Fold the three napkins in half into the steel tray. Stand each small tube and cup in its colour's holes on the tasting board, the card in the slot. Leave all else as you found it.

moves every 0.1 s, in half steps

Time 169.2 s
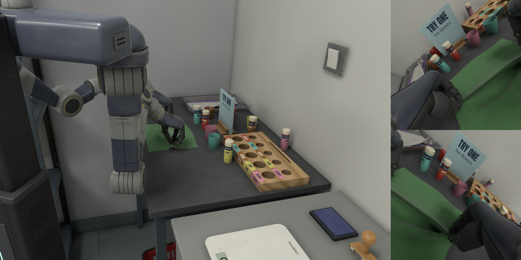C526 R487635514507600507594491534000t515533624i521546624m504545624r488547622l472549609e459623432 L473635562507600497402506482000t515459623i520448626m504450624r487453622l472450610e392595505

R496474499 L498476498500500496500
R496474499502500498500 L498476498500500496500i500507497m500502499
R498482498502500498500 L498482498498500496500t501492497
R498492498 L498490498
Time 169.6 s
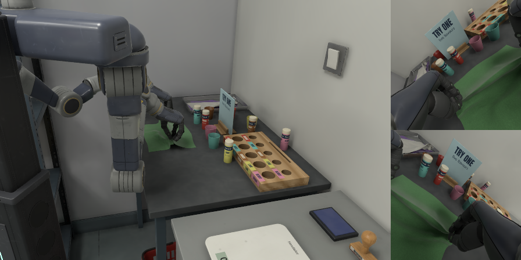C526 R486630514508599508594490534000t515533624i521546624m504545624r488547622l472549609e459622433 L473630562509600497402508482000t515459623i521448625m504450624r487453622l472450610e391595505

L498496498500500500500
Lt501493498i499507498
hold
hold
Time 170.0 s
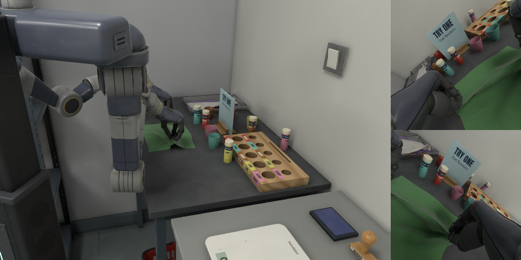C526 R486630514508599508594489534000t515533624i521546624m504545624r488547622l472549609e459622433 L473630562509600497402508482000t515458623i521450625m504451624r487453622l472450610e391595505

Lt501494498l500501500
L500500500
Lt502493498
L500498498r500496500l501496500
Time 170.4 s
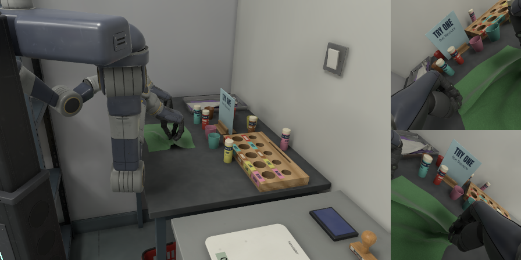C526 R486630514508599508594489534000t515533624i521546624m504545624r488547622l472549609e459622433 L473630562509600496402508482000t514458623i521449626m504451624r487453622l472451610e391594506

Lm500502500
hold
Lt501497499i500504498m501500500l500498500
L498504498t501504500i500497500m500493501r500493501l499493501
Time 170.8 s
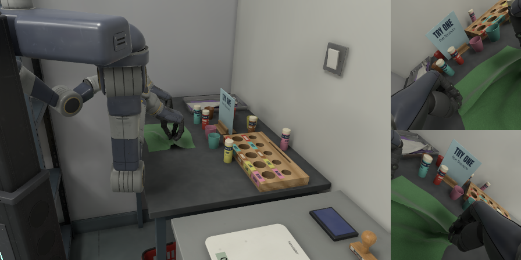C526 R486630514508599508594489534000t515533624i521546624m504545624r488547622l472549609e459622433 L473630562509600496402508482000t514458623i521449626m504451625r487449622l473447610e391594505

L498510496502500502500t500517501i501484501m500485501r500485501l498485501
L496512497502500504500t500523501i501477500m500476501r500481500l500480500
L496510497500500504500i500481500m500482500r501488499l501488499
L496510497500500504500m500489499r500490499l501492499
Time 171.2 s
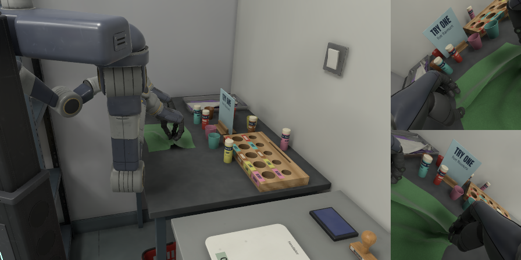C526 R486630514508599508594489534000t515533624i521546624m504545624r488547622l472549609e459622433 L472632562507600497402506482035t514478624i522428626m504428626r487431622l472428610e391595505

L496510497502500504500m500496500r500493500l500494499
L496512497502500504500t501501500
L496512497500500504500
L496512497500500504500
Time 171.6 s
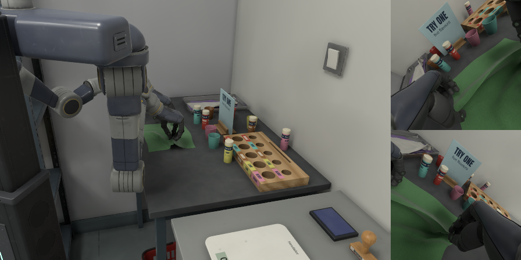C526 R486630514508599508594489534000t515533624i521546624m504545624r488547622l472549609e459622433 L472635562504600498402504482042t515481624i521425626m504424626r487424622l472422609e391595505

L498510498502500504500
L498508498
L498508498
L498508498
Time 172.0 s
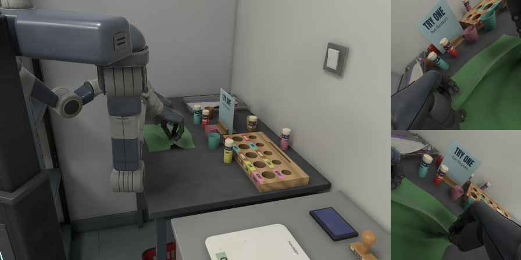C526 R486630514508599508594489534000t515533624i521546624m504545624r488547622l472549609e459622433 L471637562502600499402502482042t515481624i521425626m504424626r487424622l472422609e391595504

L498508498
L498508498
L498506496
L500502498
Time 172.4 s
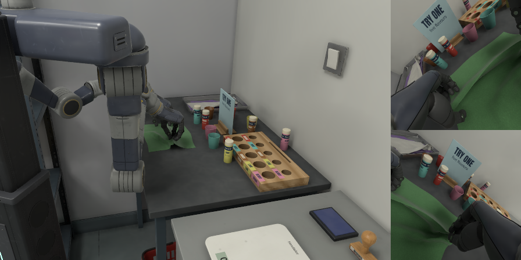C526 R486630514508599508594489534000t515533624i521546624m504545624r488547622l472549609e459622433 L471639562502600499402502482042t515481624i521425626m504424626r487424622l472422609e391596504

hold
Lt500500501
hold
Lt500505501i500495500m500496500r500496500l500496500
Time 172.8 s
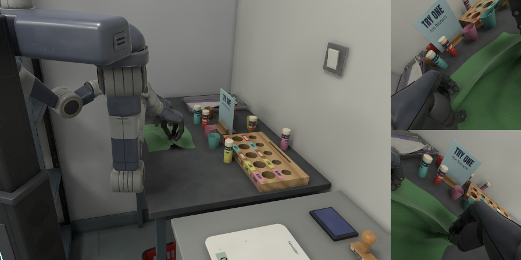C526 R486630514508599508594489534000t515533624i521546624m504545624r488547622l472549609e459622433 L471639562502600499402502482042t515482625i521425626m504424626r487424622l472422609e391595504

Lt500515500i500487500m500487500r500487500l500487500
Lt500527499i500479500m500480500r500482500l500482497
L496504497t500531497i500482500m500482500r500482499l500485495
Lt501527495
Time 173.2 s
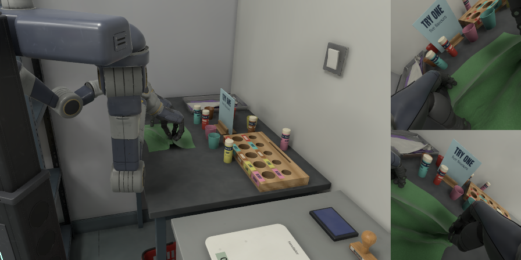C526 R486630514508599508594490534000t515533624i521546624m504545624r488547622l472549609e459622433 L472639562502600499402502482090t515508624i521402626m504403626r487403622l472404607e391595504

Lt501517495i500497499
Lt500502499
Lt499491503m500498500
Lt499488503
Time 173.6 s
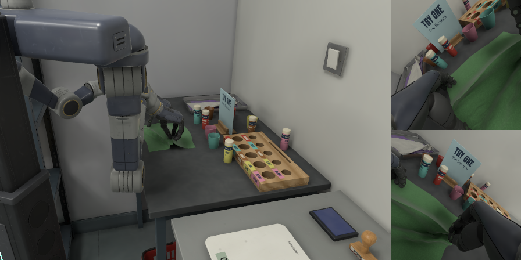C526 R486630514508599508594489534000t515533624i521546624m504545624r488547622l472549609e459622433 L471639562503600499402502482096t515512623i521401625m504402625r487401621l472403606e391596504

hold
Lt500494501m500498499
hold
Lt500495501m500498500
Lm500500501
hold
Lt500495501m500501500
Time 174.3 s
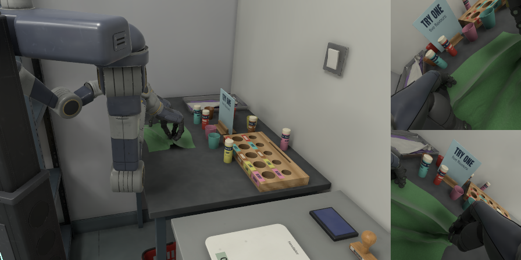C526 R486630514508599508594489534000t515533624i521546624m504545624r488547622l472549609e459622433 L471639562502600499402502482091t515507624i521401625m504400625r487401621l472403606e391596504

Lt500495502
L500500498
L500494498l500498499
L500492498t501495501
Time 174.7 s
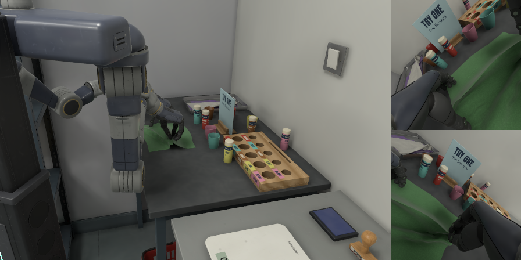C526 R486630514508599508594489534000t515533624i521545624m504545624r488547622l472549609e459622433 L471639562502600499402502482087t515503625i521401625m504401625r487401621l472402606e391595504

L500492498
Lt500502499
Lt500504499
L498498498
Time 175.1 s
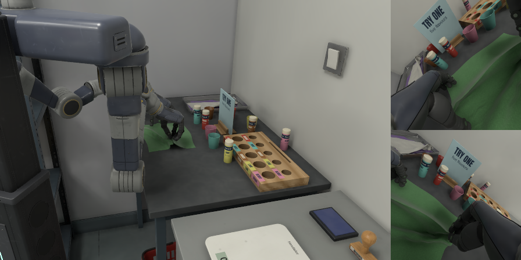C526 R486630514508599508594489534000t515533624i521546624m504545624r488547622l472549609e459622433 L471638561502600499402502482089t515505625i521401625m504401625r487401621l472402606e391596504

hold
Lt500496499i500507500m500506500r500507500l500506502
Lt500489499i500513500m500512500r500513500l500511504
L500498498t500489500i500512500m500512500r500513500l500512503
Lt500488500i500512500m500512500r500512500l499503500
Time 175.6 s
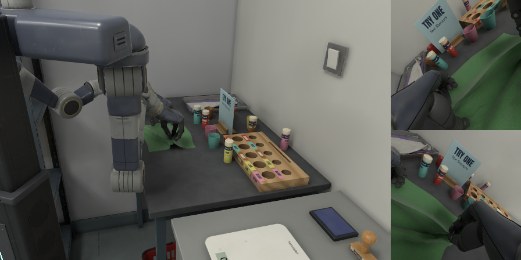C526 R486630514508599508594489534000t515533624i521545624m504545624r488547622l472549609e459622433 L471638562502600499402502482068t515495624i521413625m504412625r487413621l473416611e391595504

L502498498500500498500t500495500i500506500m500505500r500506500l499498499
Lt500496500i500505500m500505500r500504500l499496498
Lt500496500i500502500m500503500l499496498
L500500498t500497500m500501500l499500498
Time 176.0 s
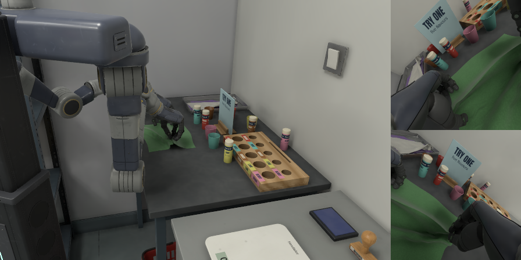C526 R486630514508599508594489534000t515533624i521545624m504545624r488547622l472549609e459622433 L472638562503600499402503482054t515488624i521420625m504419625r487419621l473418611e391595504

L500500498502500498500t499500500m500501500l499499498
Lt500497500i500502500m500501500l500501498
L500498498500500498500t500499500i500500501l500498499
Lt500499500i500499500l500501500
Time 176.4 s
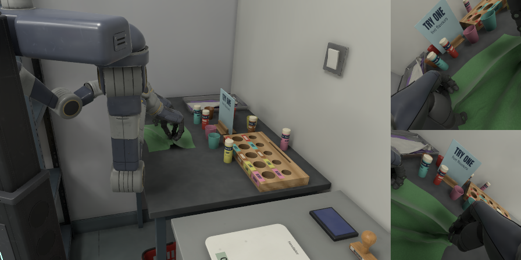C526 R486630514508599508594489534000t515533624i521546624m504545624r488547622l472549609e459622433 L472638562504600499402504482050t515486624i521422626m504420625r487420621l473417609e391596504

Li500499500l500501500
Ll500501500
hold
L498500498
L498504498
L498508498
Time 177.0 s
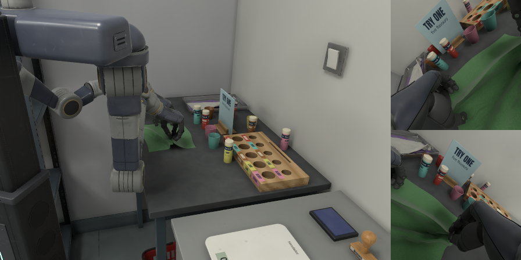C526 R486630514508599508594489534000t515533624i521546624m504545624r488547622l472549609e459622433 L472639562504600499402504482050t515486624i521421626m504420625r487420621l473418609e391596504

hold
hold
Lt500498500i500502500m500502500r500501500l500502500
Lt500490500i500510500m500510500r500510500l500511500
Lt500488500i500512500m500512500r500512500l500512500
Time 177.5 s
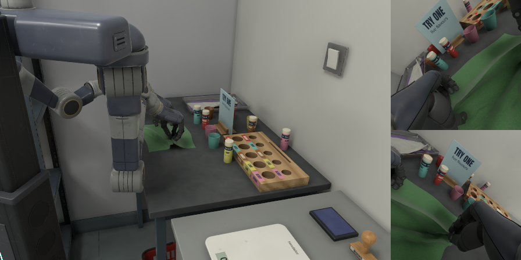C526 R486630514508599508594489534000t515533624i521546624m504545624r488547622l472549609e459622433 L472639562504600499402504482046t515485625i521424626m504424625r487423621l472422609e391596504

Lt500496500i500506500m500507500r500510500l500505500
L500504498502502498500t500502500i500505500m500505500l500503500
Lt500492499i500504499m500501500r500506500l500506500
L500504498500500498500t501485497i500507498m500502499l500506500
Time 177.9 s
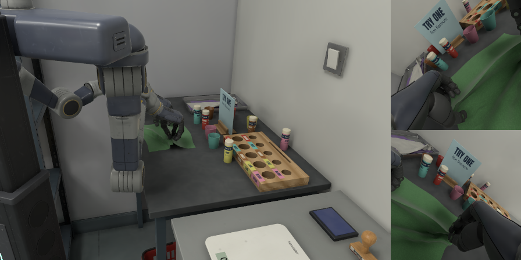C526 R486630514508599508594489534000t515533624i521546624m504545624r488547622l472549609e459622433 L472639562505600500402505483035t515483625i521434625m504433625r487434621l472431609e391596504

Lt501478496i500508498m500503499r500504500l500504500
Lt500496499i500501500m500502500r500503500l500503500
Lt500497500i500503500m500504500r500504500l500504500
Lt500492498i500506499m500506499r500504500l500504500
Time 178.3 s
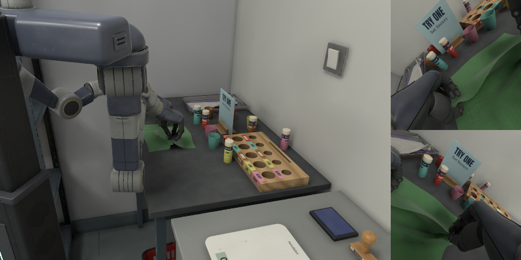C526 R486630515508599508594490534000t515533624i521546624m504545624r488547622l472549609e459622434 L472639562505600499402505482017t516469622i521439624m504436625r487439621l472437609e391596504

L498500496t500492499r500503500l500503500
Lt500495499r500503500l500503500
Lt500500501i500502500m500502500r500504500l500504500
Lt500502501i500501501
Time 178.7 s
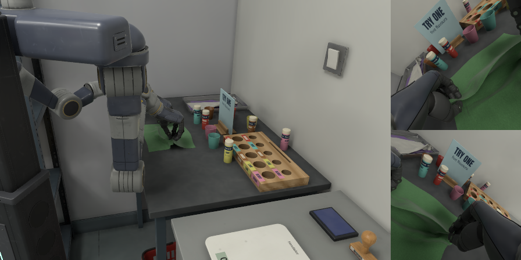C526 R486630514508599508594489534000t515533624i521546624m504545624r488547622l472549609e459622433 L472640562505600500402505482005t516463622i521445623m504441624r487443621l472441609e391596504

Lt500503501i500500501m500501501
Lt499503501m500502501r500502500l500502500
L498500498500500498500t499504501r500502500l500502500
L496502499501500494500i500499501r500502500l500502500
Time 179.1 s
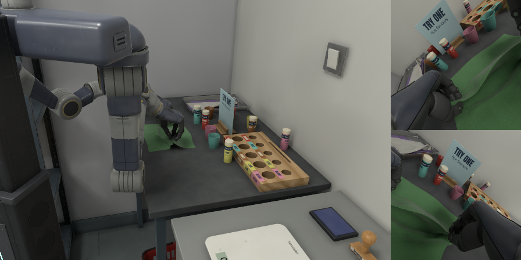C526 R486630514508599508594490534000t515533624i521546624m504545624r488547622l472549609e459622433 L472639562507600500402507482007t515466623i521445624m504442625r487447621l472445609e391596504

L494502499501500492500r500502500l501502500
hold
Lt500503501
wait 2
Lt500499500i500503499m500502499r500501500
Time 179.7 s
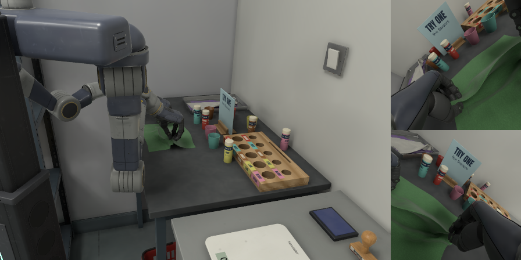C526 R486630514508599508594489534000t515533624i521546624m504545624r488547622l472549609e459622433 L472639562510600500402510483007t516465623i521444625m504443625r487448621l473446609e390598503

Lt500495499i500505498m500503499
Lt500493498i499505498m500503499l500501500
hold
hold
Li500503500m500502500
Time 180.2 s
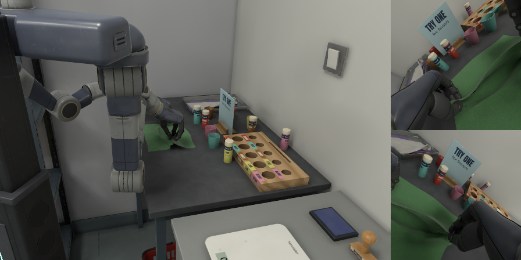C526 R486630514508599508594489534000t515533624i521546624m504545624r488547622l472549609e459622433 L472639562510600500402510483001t516463622i520447624m504446625r487449621l473447609e390598503

Lt500495499i500504499
Lr500501500l500501500
Lt501494499i500504499m500503500r500502500
Li500505499m500503499l500502500
Lt500493498
Li500506498m500503499r500501500
Lr500501500l500501500
hold
Lt500492498m500503499
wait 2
Lr500501500l500501500
Li499507498m500504499
L498502498
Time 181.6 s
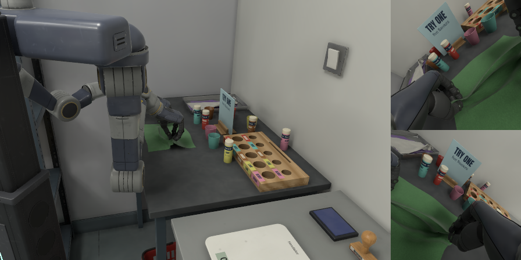C526 R486630514508599508594489534000t515533624i521546624m504545624r488547622l472549609e459622433 L472639562510600500402510483000t516462623i521447625m504447625r487453622l472451609e390598503

L498498498
L498494498t500490497
L498490498m501504498
L498484498i499507497
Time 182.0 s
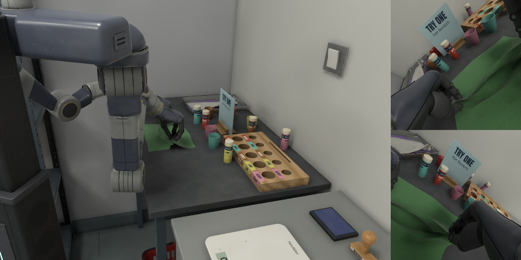C526 R486630515508599508594490534000t515533624i521546624m504545624r488547622l472549609e459622434 L472638561510600500402509483000t516463624i521448626m504448625r487453621l472451609e390598503

L498478498500500498500
L498474500498500496500
L498474500
L498474498498500498500
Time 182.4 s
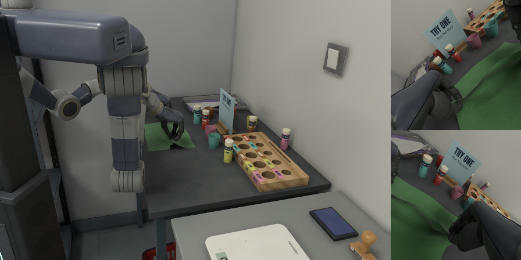C526 R486630514508599508594489534000t515533624i521546624m504545624r488547622l472549609e459622433 L472633562511599499402511482000t515463624i520448625m504448625r487453621l472451609e390597504

L498476498498500498500
L498480498498500496500
hold
L500498498500500500500
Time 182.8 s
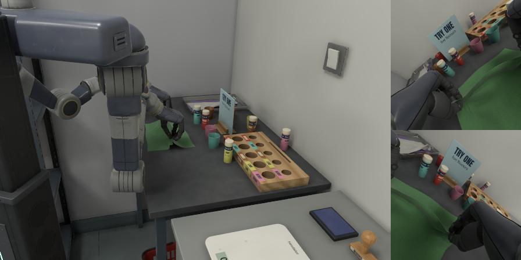C526 R486630514508599508594489534000t515533624i521545624m504545624r488547622l472549609e459622433 L472630562513599497402512482000t515463624i520448625m504448625r487453621l472451609e390597504

hold
hold
R498496498 L498496498
R498482498502500498500 L498482498500500498500
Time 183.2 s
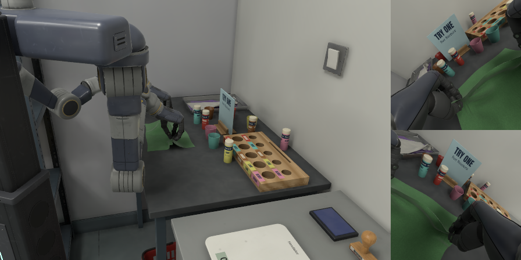C526 R486630514508599508594490534000t515533624i521545624m504545624r488547622l472549609e459622434 L472630562513599497402512482000t515463624i520448625m504448625r487453621l472451609e390596504

R498468498503500494500 L498468498501498494500
R498462498503500494500 L498460498501498492500
R498462498503500494500 L496460497499498494500
R498462498503500494500 L496460499499500494500
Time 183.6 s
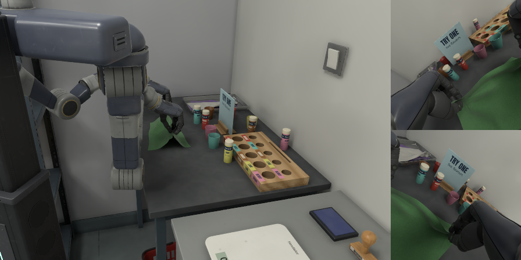C526 R486622514512599511593485533000t515533624i521545624m504545624r488547622l472549609e458622436 L472622561517599498403516481000t515462624i520448625m504448625r487453621l472451609e389597504

R498460500505500493500 L498462498501500494500
R498462500503498494500 L498462498501498494500
R500462498503498492500 L498462498499498494500
R500462498503500492500 L498460498499498492500
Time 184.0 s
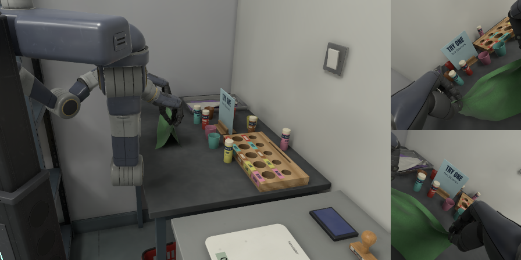C526 R486614515518597513592479534000t515533624i521545624m504545624r488547622l472549609e457622440 L472614562522598498404521480000t515462624i520448625m504448625r487453621l472451609e389596505

R498464498503500494500 L498462498
R498476498 L498478498500500496500
hold
hold
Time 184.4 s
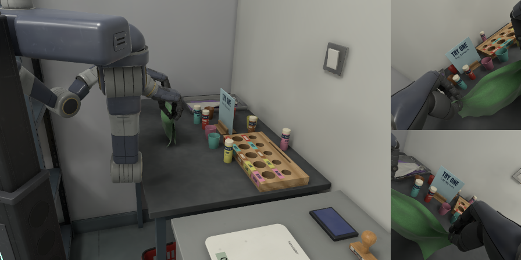C526 R486609515520597515591476533000t515533624i521545624m504545624r488547622l472549609e456621443 L472609562525597498405524480000t515462624i520448625m504448625r487453621l472451609e389596505

hold
hold
hold
hold
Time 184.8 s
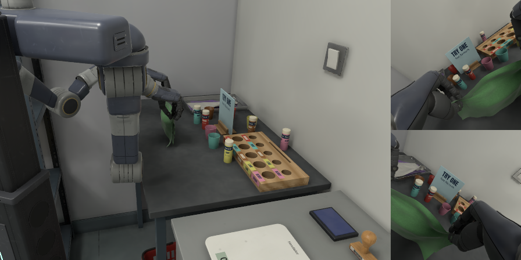C526 R486609515520597515591476533000t515533624i521545624m504545624r488547622l472549609e456621443 L472609562525597498405524480000t515462624i520448625m504448625r487453621l472451609e389596505

hold
hold
hold
hold
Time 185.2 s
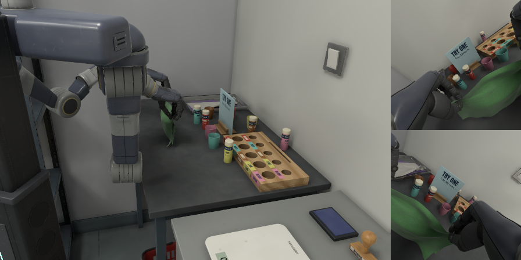C526 R486609515520597515591476533000t515533624i521545624m504545624r488547622l472549609e456621443 L472609562525597498405524480000t515462624i520448625m504448625r487453621l472451609e389596505

hold
hold
hold
hold
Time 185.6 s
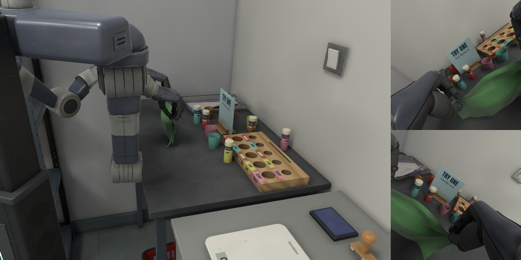C526 R486609515520597515591476533000t515533624i521545624m504545624r488547622l472549609e456621443 L472609562525597498405524480000t515462624i520448625m504448625r487453621l472451609e389596505

hold
hold
hold
hold
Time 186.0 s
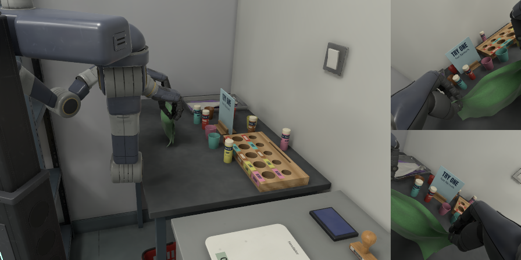C526 R486609515520597515591476533000t515533624i521545624m504545624r488547622l472549609e456621443 L472609562525597498405524480000t515462624i520448625m504448625r487453621l472451609e389596505

hold
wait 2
R500488500501498496500 L498486498501498496500
R502476502503498494500 L496476499501496492500
R504472501505496491500 L496472500499494490500
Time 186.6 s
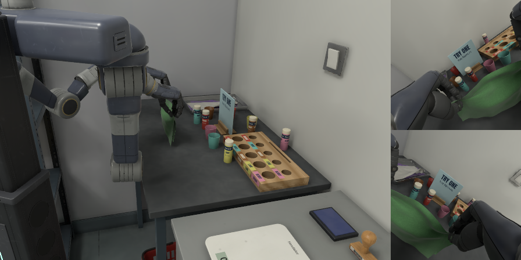C526 R487606516523596517590472534000t515533624i521545624m504545624r488547622l472549609e456621444 L472606562529596499407528478000t515462624i520448625m504448625r487453621l472451609e389596505

R504472501505496491500 L496472500499494490500
R504474501503496492500 L496472500499494490500
R504476502503496492500 L496474498499496492500
R502484500 L498484498499498494500
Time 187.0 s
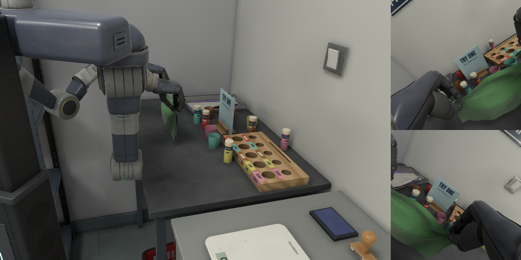C526 R488600516529594520587466536000t515533624i521545624m504545624r488547622l472549609e456621445 L472600562535594499409534474000t515462624i520448625m504448625r487453621l472451609e388597504

R500494498502500498500
hold
hold
R498498498
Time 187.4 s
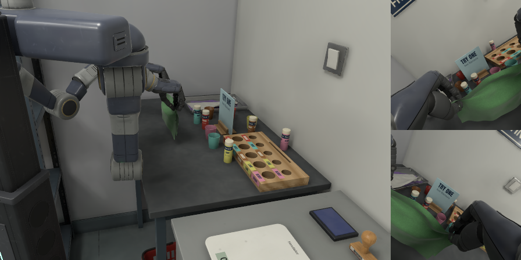C526 R488600516529594520587465536000t515533624i521545624m504545624r488547622l472549609e456621445 L472600562536593499410534474000t515462624i520448625m504448625r487453621l472451609e388597504

hold
R500496504500498500500 L496496500500498500500
R510486519502492498500 L493488509498492496500
R518476532501486496500 L488480518497488494500
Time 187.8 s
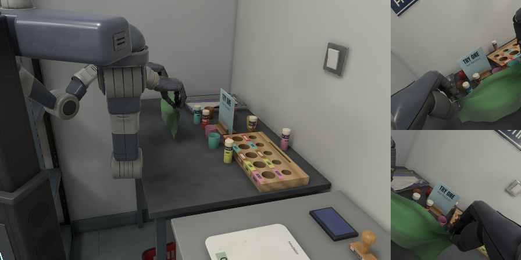C526 R490598519529593522585464539000t515533624i521545624m504545624r488547622l472549609e456620447 L471599564537593499411535470000t515462624i520448625m504448625r487453621l472451609e388597504

R521474538501484494500 L484476520497486492500
R521474540503484494500 L485472522497486492500
R521472540503484494500 L484474520497486492500
R519472538503484496500 L484472520497486492500
